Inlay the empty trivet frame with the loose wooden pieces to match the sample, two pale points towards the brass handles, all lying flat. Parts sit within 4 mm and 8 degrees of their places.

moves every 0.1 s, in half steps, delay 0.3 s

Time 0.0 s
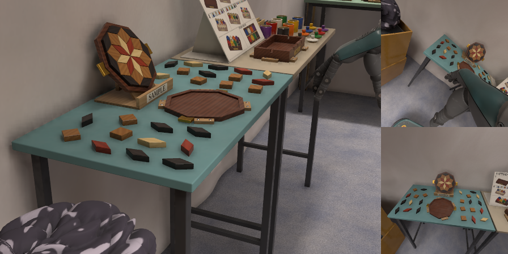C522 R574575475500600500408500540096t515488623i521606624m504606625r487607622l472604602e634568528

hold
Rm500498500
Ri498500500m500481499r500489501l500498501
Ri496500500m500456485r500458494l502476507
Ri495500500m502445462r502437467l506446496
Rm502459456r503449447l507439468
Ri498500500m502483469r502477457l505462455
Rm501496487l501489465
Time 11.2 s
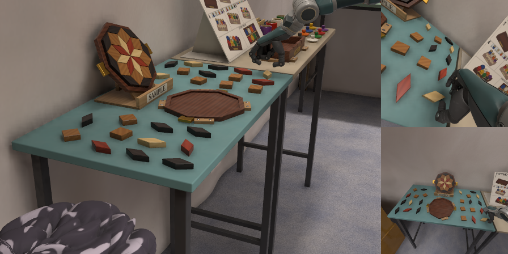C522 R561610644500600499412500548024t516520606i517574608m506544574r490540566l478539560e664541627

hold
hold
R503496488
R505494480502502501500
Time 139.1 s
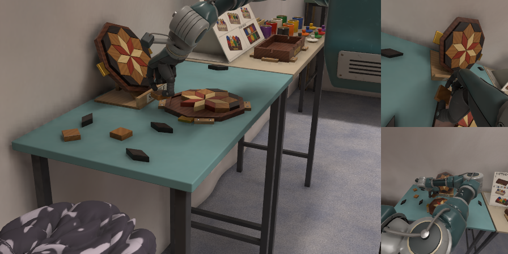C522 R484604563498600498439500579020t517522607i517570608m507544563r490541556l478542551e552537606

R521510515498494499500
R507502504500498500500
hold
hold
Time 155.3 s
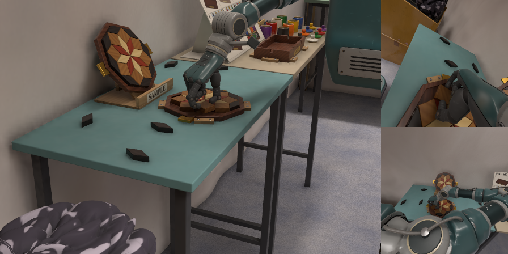C522 R509611554503600501427503432020t517522607i517570608m507545562r489542556l478542551e583537620

hold
R502498497
hold
Rt500504499i501494498
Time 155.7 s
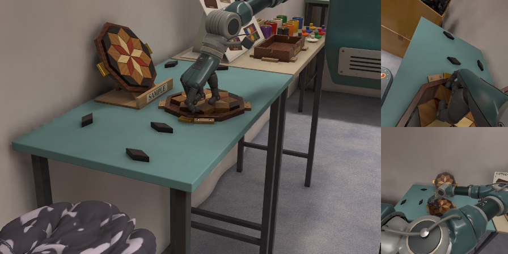C522 R509612554510599507427512432020t517522607i517570608m507545562r489542556l478542551e580536619

Rt500501499i500498499
R501498498t500499500i500501500
R501494498t500498500i500502500
R501490498t500497500i500502500
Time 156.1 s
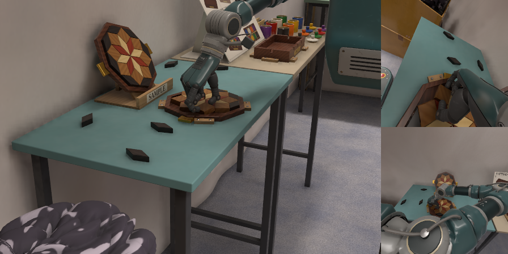C522 R509612554510599507427512432020t517522607i517570608m507545562r489542556l478542551e579536619

R502482497i500504500m500499504r500500503l501498502
R499474495m500498507r500499504l500499503
R485474482499502502500i500502499m500498508r501497504l501498505
R468482467498506503500m500500506r500499505l500499503
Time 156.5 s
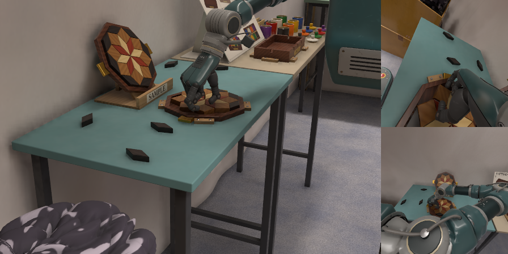C522 R509611554510599507427512432024t517520607i517572608m507545563r489542556l478542551e580535619

R451492453497510505500m500501505r500500504e446500485
R441498442496512507500r500500504l500500502e432502477
R437504438495512509500r500500502
R437508438497512510500r500500502
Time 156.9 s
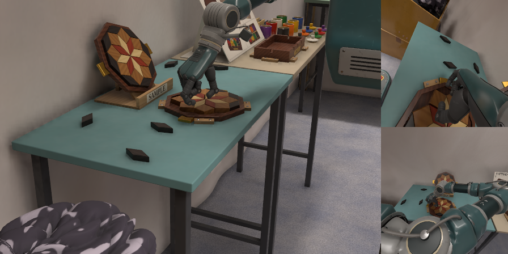C522 R504606549508600506425510434025t517519607i517574608m507543571r490540562l478540556e573534617

R441514442498512508500l501500502
R447518448498510508500r500500501
R461520459497508505500
R473516470497506505500l500499501
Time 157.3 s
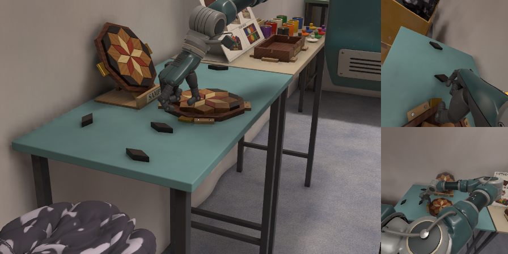C522 R491608537503600502419504441025t517519607i517574608m507544574r490540565l478540558e558537610

R486510485
hold
hold
R502498497
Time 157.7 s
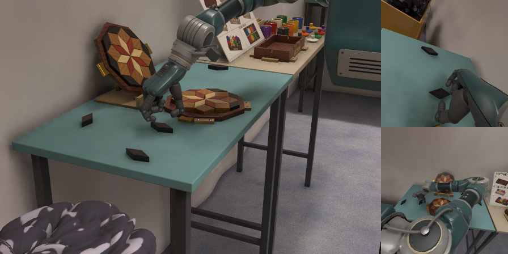C522 R483611529500600500416500445025t517519607i517574608m507544574r490540566l478539559e552542606

R502500497t500502500i500497500
R501508498t500504500i500495500
R501516498t500504500i500495500
R501516498i500495500
R501512498t500503500i500495500
